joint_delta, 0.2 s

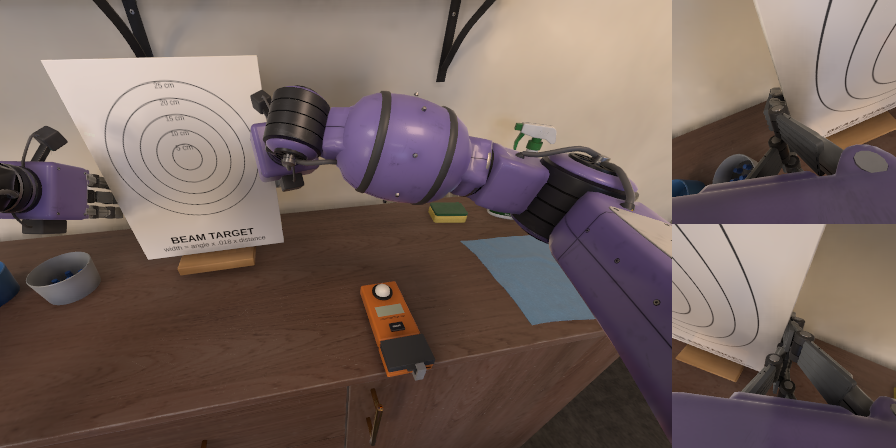R joints 105 53 -56 107 -141 78 64, 745 9 1083, 81 17 -56, 21 -98 2, 0. L joints 57 65 1 105 -125 67 17, 743 315 1045, 81 -18 -57, -22 -98 0, 0. Torso joints 377. Camera 205 -16 1318, 80 -15 -58, -18 -98 0

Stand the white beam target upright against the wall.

R481531515481518448466501 L568463437488454515532500 T501
